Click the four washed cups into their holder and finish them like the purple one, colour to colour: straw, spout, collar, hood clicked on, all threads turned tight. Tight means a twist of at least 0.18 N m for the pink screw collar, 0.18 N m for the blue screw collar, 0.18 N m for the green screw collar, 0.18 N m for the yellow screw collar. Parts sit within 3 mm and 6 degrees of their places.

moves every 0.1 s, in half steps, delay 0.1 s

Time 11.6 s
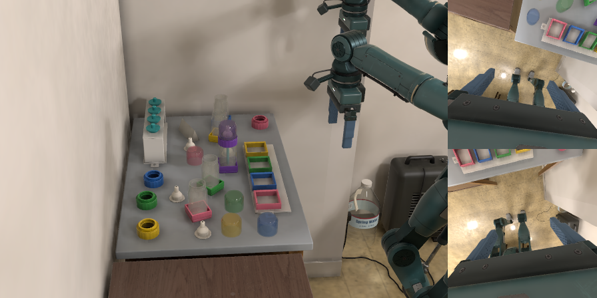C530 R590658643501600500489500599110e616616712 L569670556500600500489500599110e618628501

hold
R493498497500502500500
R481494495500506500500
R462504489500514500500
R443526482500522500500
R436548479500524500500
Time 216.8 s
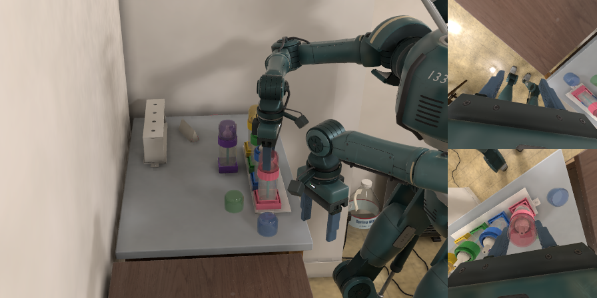C530 R531707583501600500477500403052e547659656 L550694498501600500449500586072e605630448

R501526504
R501526504501500498500
hold
R501514502
R501506502
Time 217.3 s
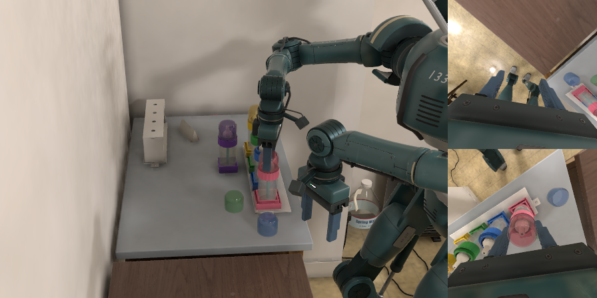C530 R531707583500600500477500403052e547659656 L550694498501600500449500586072e605631448

R500504500
hold
hold
hold
R501502502499500498518
hold
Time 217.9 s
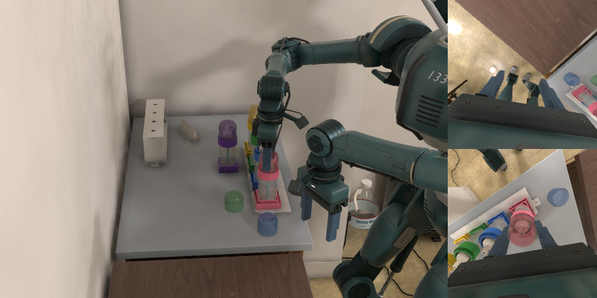C530 R531707583500600500477500403052e547659656 L550694498501600500449500586072e605631448

R500500500
R499494498
R500476500
R500458500
R501444496
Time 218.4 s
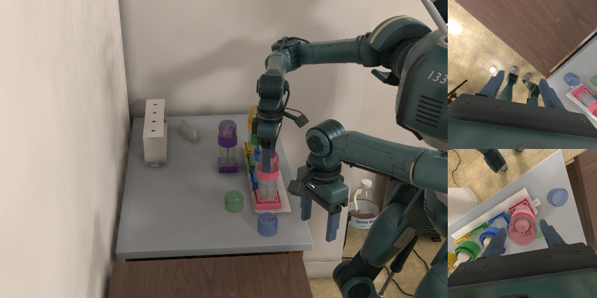C530 R531704583501600500477500403070e547657656 L550694498501600500449500586072e605631448

R500440484
R497458459
R496484435e473476441
R495514414e472480423
R493538407
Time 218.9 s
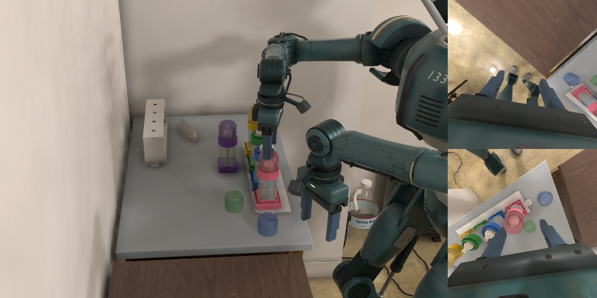C530 R531694575501600500477500403070e542652647 L550694498501600500449500586072e605631448

R493566417
R495590437
R497602459
R497602476
R499582490501500502500
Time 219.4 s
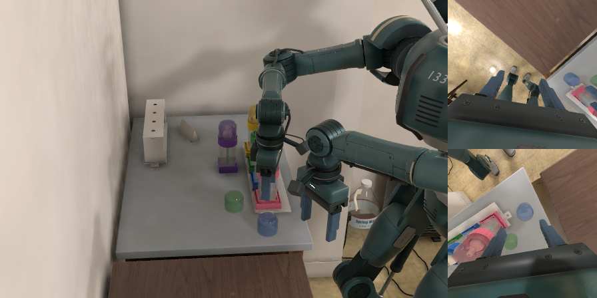C530 R529715555502600500477500403070e540661628 L550694498501600500449500586072e605631448

R499558498
R500530500
hold
hold
hold
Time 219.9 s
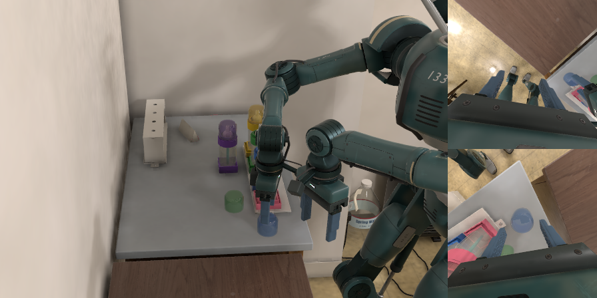C530 R529726554501600500477501403070e541665627 L550694498501600500449500586072e605631448

R500516500
R502532499
R502548501
R501552502
R500534500
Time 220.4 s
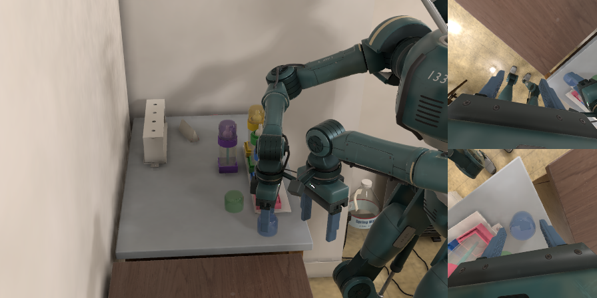C530 R529735554501600500477501403070e543669626 L550694498501600500449500586072e605631448

hold
R500500500
hold
R500500500500500500476
hold
hold
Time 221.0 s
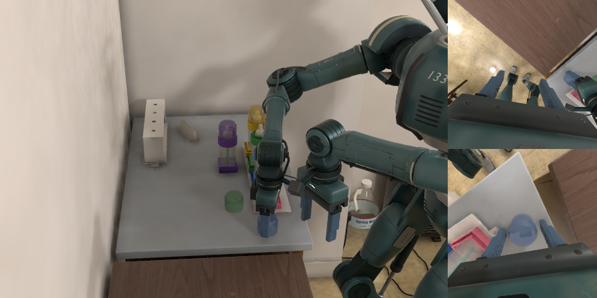C530 R529736554501600500477500403061e543670626 L550694498501600500449500586072e605631448

hold
hold
hold
R500496500
R500472500500500500495
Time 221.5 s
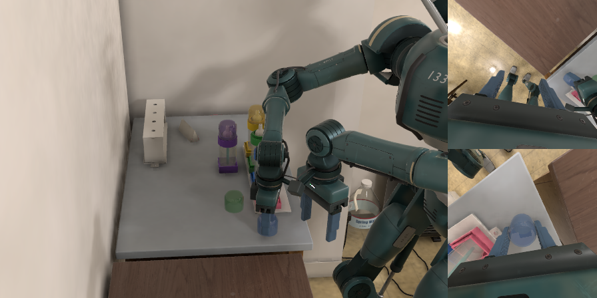C530 R529736554501600500477501403050e543670626 L550694498501600500449500586072e605631448

R499442502
R500408506
R502386514
R501376527499500498500
R501378541
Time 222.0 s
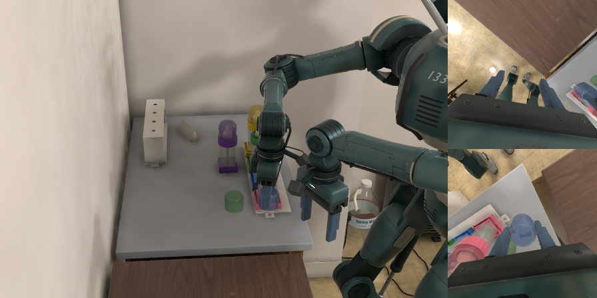C530 R529714556500600500477500403049e540662629 L550694498501600500449500586072e605631448

R501392562
R500406583
R501436606
R500464620
R501492629e550486613
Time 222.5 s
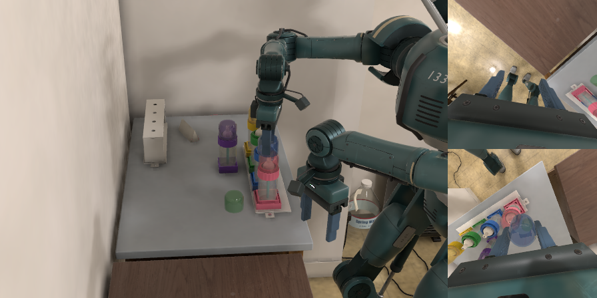C530 R529689578501600500477500403049e542649647 L550695498501600500449500586072e605631448

R502514624
R501534599
R500548573
R499554540
R499552513
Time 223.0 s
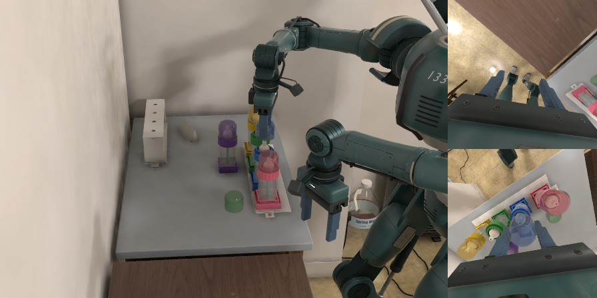C530 R530696605501600500477500403049e556649673 L550694498501600500449500586072e605631448

R500534500
R500512500
hold
R500500500
hold
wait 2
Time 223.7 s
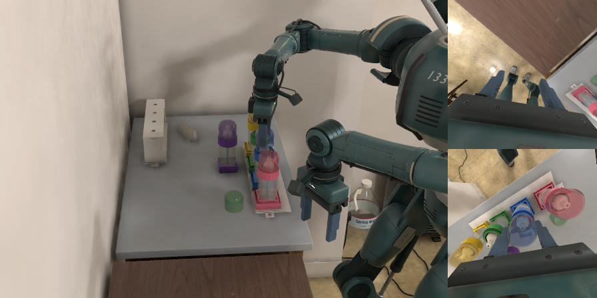C530 R530702606501600500477500403052e558652675 L550694498501600500449500586072e605631448

R499500498
hold
hold
R500500500500500500490
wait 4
R498506501497500490500
R496512501494500479500
R498514501495500481500
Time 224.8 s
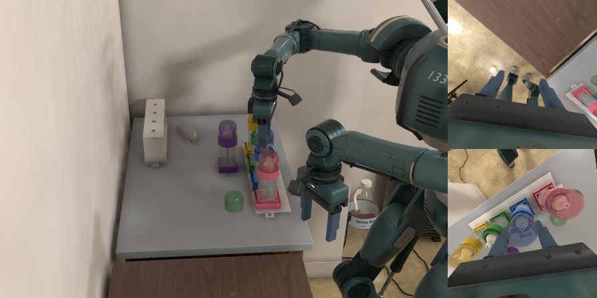C530 R529703605504600499477500403052e558652674 L550694498501600500449500586072e605631448

R500512500497500488500
R502506499
R506502498500500500500
R506502498502500508500
R504504499504500513500
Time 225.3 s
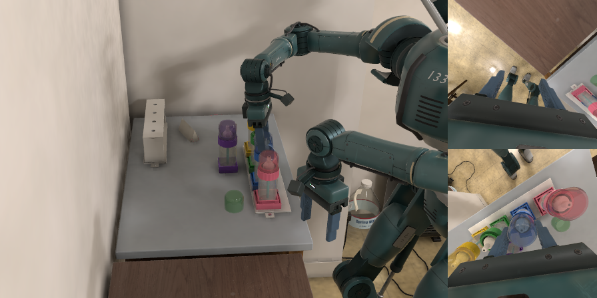C530 R529705605514599497477500403052e557653673 L550694498501600500449500586072e605631448

R504506499504500515500
R502508499504500515500
R502512499
R501516502501500502500
R501522502
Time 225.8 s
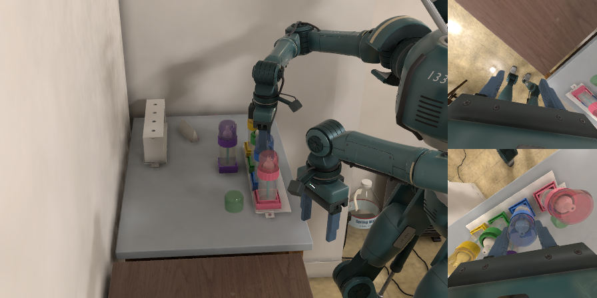C530 R530707605501600500477500403052e558653674 L550694498501600500449500586072e605631448

R501528504
hold
hold
R502516501
R500508500
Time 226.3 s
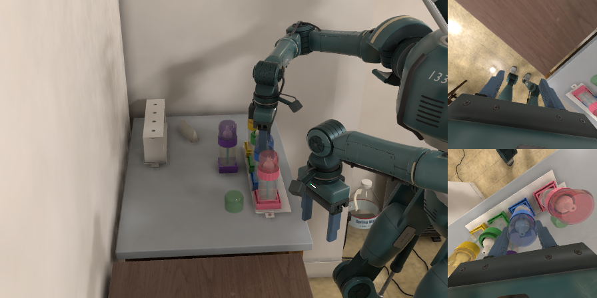C530 R530707605500600500477500403052e558653675 L550694498501600500449500586072e605631448

R500506500
hold
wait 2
R500504500499500498518
hold
R500502500
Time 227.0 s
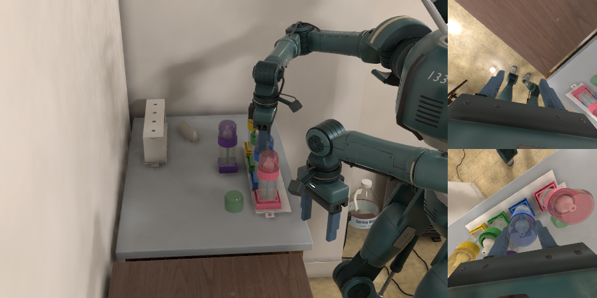C530 R530707605501600500477500403053e558653675 L550694498501600500449500586072e605631448

R500494500
R500474500
R500456500
R496436495
R490428488500498500500
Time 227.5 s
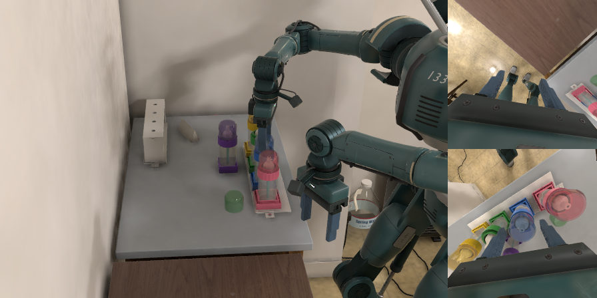C530 R530701605501600500477500403070e557651674 L550694498501600500449500586072e605631448

R475452470500494500500e469480465
R459488449500492500500
R446524434500490500500
R440550426500488500500
R443572431500488500500
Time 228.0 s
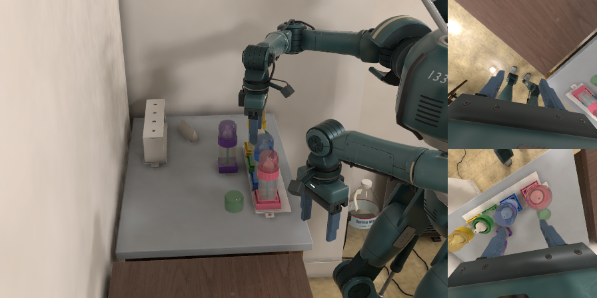C530 R519696593502600500484500401070e547651659 L550694498501600500449500586072e605630448

R450586439501488502500
R460598453501490502500
R472602466499492502500
R485584483499494502500
R495560495
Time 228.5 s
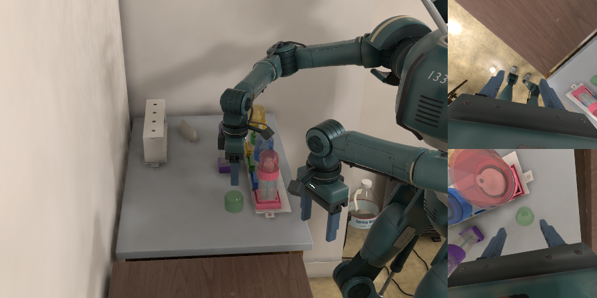C530 R509718580501600500492500400070e543660646 L550694498501600500449500586072e605630448

R499532498
hold
hold
R501500502
hold
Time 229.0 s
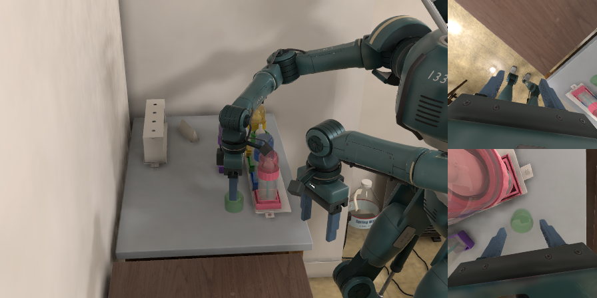C530 R508726579501600500494500400070e544663644 L550694498501600500449500586072e605630448

hold
R500516500
R500534500
R502550499
R500552500
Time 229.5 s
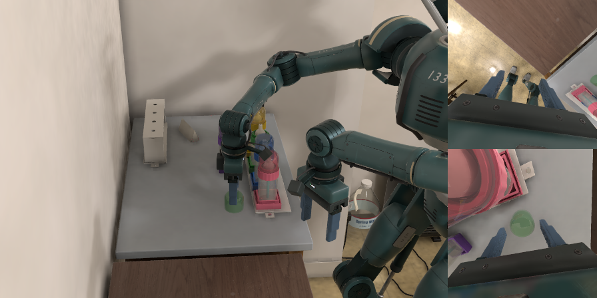C530 R508731579501600500494500400070e544665644 L550694498501600500449500586072e605631448

R500534500
hold
hold
hold
R501500502500500500476
hold
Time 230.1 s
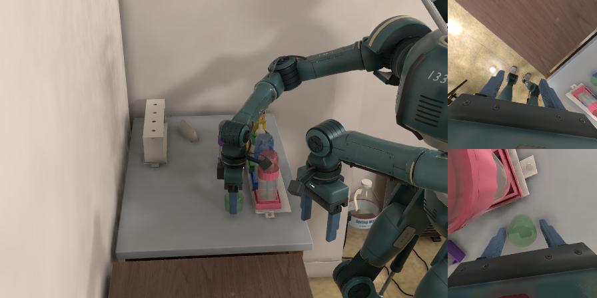C530 R508737579501600500494500400070e545668642 L550694498501600500449500586072e605630448

R500500500
hold
hold
hold
R500486500
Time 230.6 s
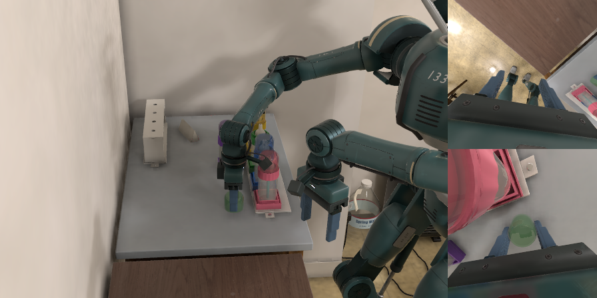C530 R508737579501600500494500400050e545668643 L550694498501600500449500586072e605630448

R500460500500500500495
R502428506
R506398515
R512382530
R519386547
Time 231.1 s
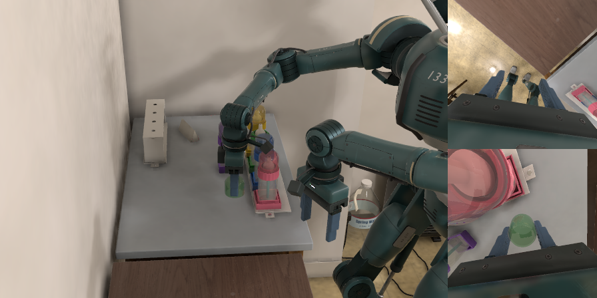C530 R509722580500600500494500400049e544661646 L550695498501600500449500586072e605630448

R526398563
R533410580e529452575
R539428595
R545444608
R546462612
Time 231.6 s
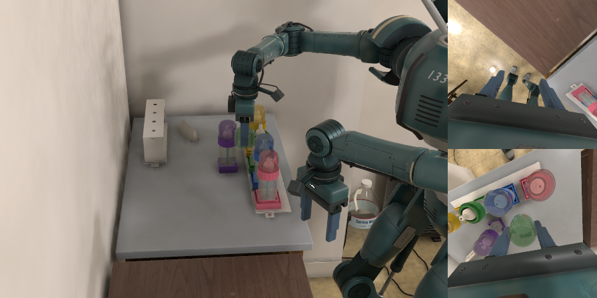C530 R518693602500600500494500400049e554648671 L550694498501600500449500586072e605630448

R545478610
R540504597
R528538569
R516560541
R505562517
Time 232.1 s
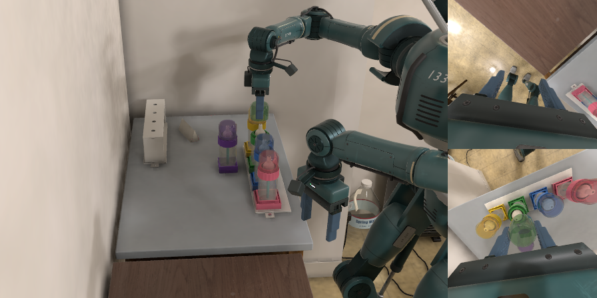C530 R528695627501600500494500400049e572646687 L550694498501600500449500586072e605630448

R501546504
R500522500
R499504498500500500504
hold
R500500500500500500504
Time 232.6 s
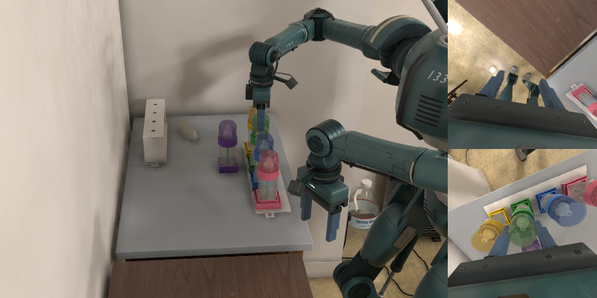C530 R528703628501600500494500400051e573647688 L550694498501600500449500586072e605630448

hold
hold
hold
R502506499501500512500
R504512499502500522500
R504514499501500518500
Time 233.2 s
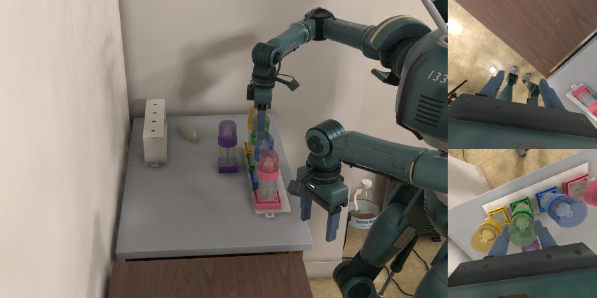C530 R529704628492600501494500400052e575647689 L550694498501600500449500586072e605630448

R501510498499500511490
R498506499500500506500
R494504502500500500500
R494504502500500492500
R494506502500500485500
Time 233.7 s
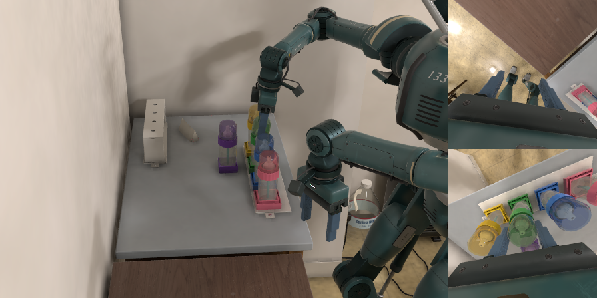C530 R528705628489599501494500400052e576647690 L550694498501600500449500586072e605630448

R496506501500500484500
R498506501498500486500
R500510500498500492500
R502516499
R504522501
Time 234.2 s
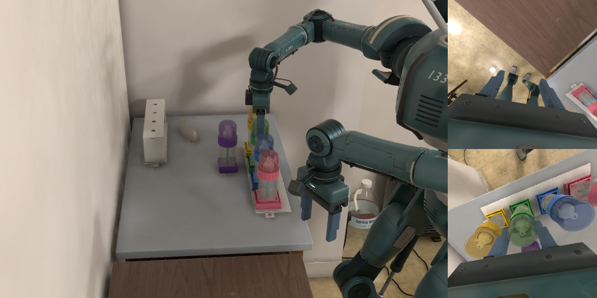C530 R528707628500600500494500400052e573648688 L550694498501600500449500586072e605630448

R504528501
hold
hold
R502518501
R502510499
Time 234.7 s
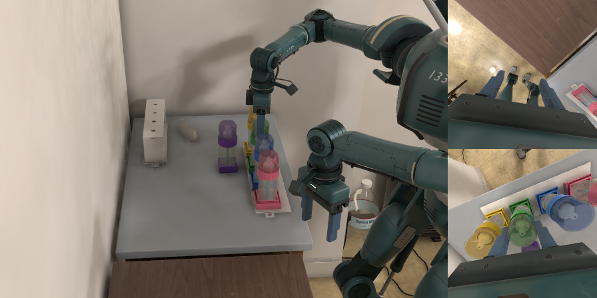C530 R528707628500600500494500400052e573648688 L550695498501600500449500586072e605630448

R502508499
hold
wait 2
R502512499
R502518501
R502526501
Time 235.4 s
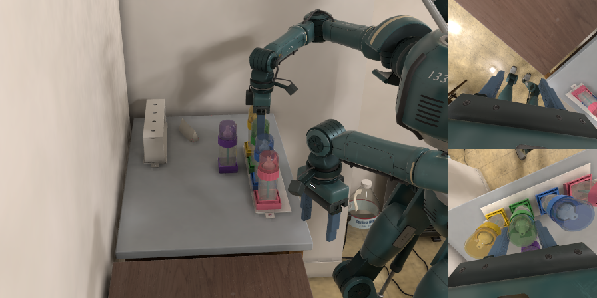C530 R528707628500600500494500400052e573648688 L550694498501600500449500586072e605630448

R505532503
R505534503
R504530501
R502518501
R502508499
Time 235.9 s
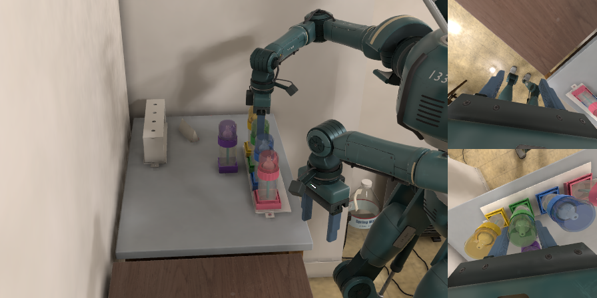C530 R528707628499600500493500400052e573649688 L550695498501600500449500586072e605631448

R502506499
hold
hold
hold
R502504499501498496518
hold
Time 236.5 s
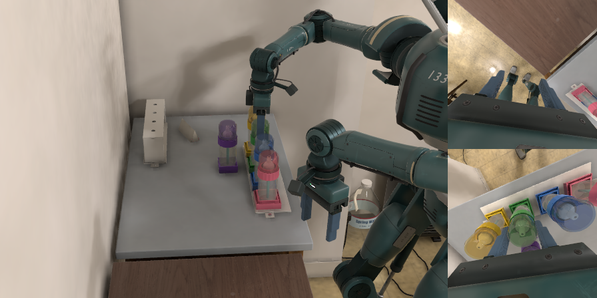C530 R528707628500600500494500400058e573649688 L550694498501600500449500586072e605630448

R500500500499500498500
R500494500
R500478500
R498458501
R495434497
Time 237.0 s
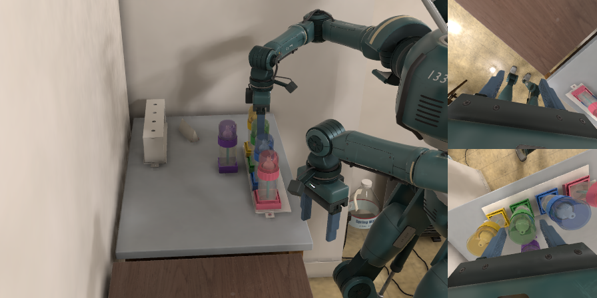C530 R528703628501600500494500400070e573648688 L550694498501600500449500586072e605630448

R485418492e483478492
R461416480e459480472
R438426470
R420438460
R413454458
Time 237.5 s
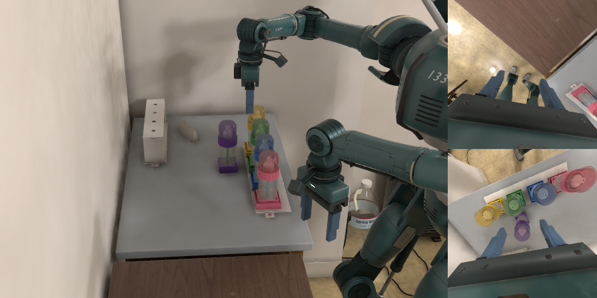C530 R518683623501600500494500400070e564644682 L550694498501600500449500586072e605630448

R420472460
R435492468
R457514481
R478528489
R493522496
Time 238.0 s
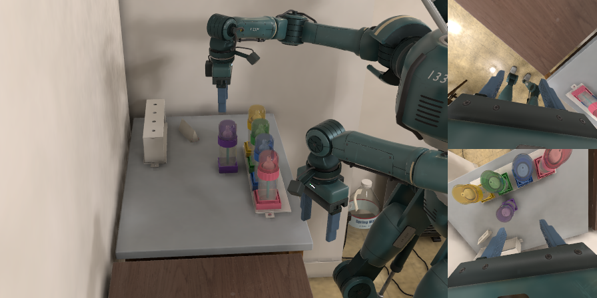C530 R500680614502600500494500400070e551643666 L550694498501600500449500586072e605630448

R498508499
hold
hold
hold
hold
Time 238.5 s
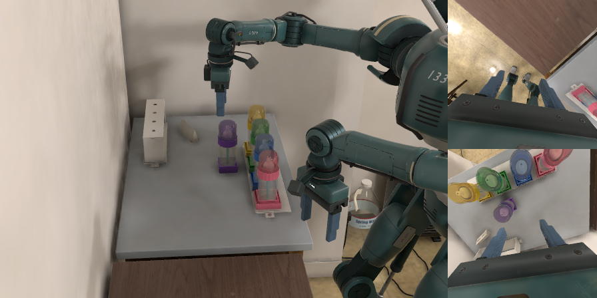C530 R500682614501600500494500400070e550644666 L550694498501600500449500586072e605630448

hold
hold
hold
hold
